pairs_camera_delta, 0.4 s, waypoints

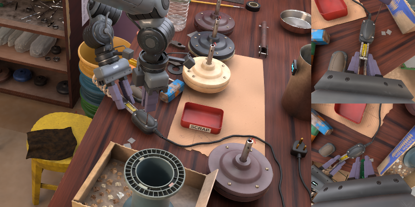R -18 2 1010, -9 74 66, 36 65 -68, 13. L -88 -2 1137, 35 92 17, -75 39 -54, 25. Camera 782, 9 -74 -66

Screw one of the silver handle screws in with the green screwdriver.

R: position x=+0 y=+5 z=+4 rotation rx=-0.7 ry=+4.6 rz=+4.1 grip=-12 | L: position x=+0 y=+0 z=+0 rotation rx=+0.0 ry=+0.1 rz=+0.1 grip=-25
